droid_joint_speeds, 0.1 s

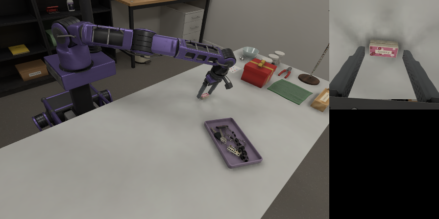R joints -22 83 62 42 -48 84 -114, 470 458 773, -30 5 -95, -16 -99 0, 66. Torso joints 62. Camera 950 -297 1370, -55 54 -64, 66 75 6

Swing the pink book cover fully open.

[0.01, 0.01, 0.03, 0.00, -0.02, 0.02, 0.00, 0.26, -0.001]
